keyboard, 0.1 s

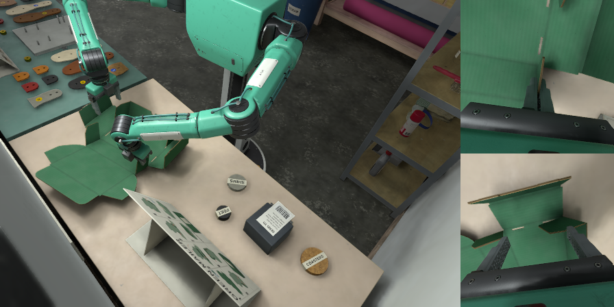R -397 869 940, 3 100 5, 54 -5 84, 97. L -230 926 709, 12 98 18, 87 -1 -49, 2. Base. Camera 987, 8 76 64, 99 -11 0

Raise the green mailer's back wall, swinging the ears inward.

R> a1 L> d2 r2 w4 k4 j2 x2
